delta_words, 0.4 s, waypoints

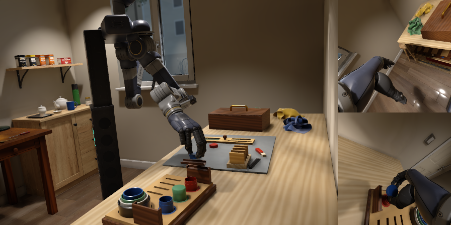R 58 294 861, 10 98 -15, 51 -18 -84, 32, tips 15 22 124, 24 70 125, 5 70 125, -10 42 56, -22 42 51. L -77 167 1907, 0 100 0, -84 0 -54, 96, tips 15 12 123, 21 -106 124, 4 -106 125, -13 -107 122, -28 -104 102. Base. Camera 432, -2 18 98, 100 9 0

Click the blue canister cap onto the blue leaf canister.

R left 85 down 23 near 115 tipnear 2 cw 8 tipright 1 close 15t504534488i498483495m500483494r500500500l500500500 L right 0 B500500500
